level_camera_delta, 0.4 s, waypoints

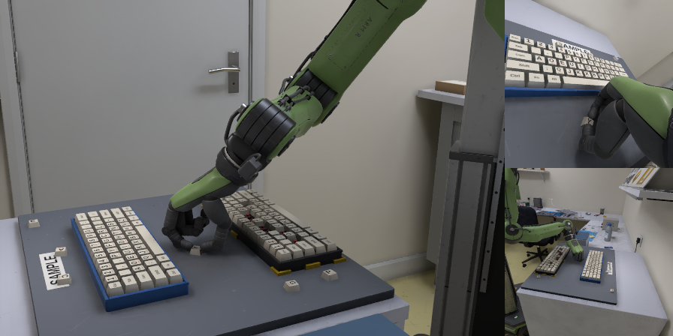R -83 352 762, 0 100 0, -97 0 25, 4, tips 17 32 107, 18 58 109, 6 43 71, -10 41 63. Base. Camera 364, 0 28 96, 100 -1 0

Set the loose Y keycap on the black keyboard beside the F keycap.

R501493500500499501496t500501499i500497499m500500498r500500499 B500500500
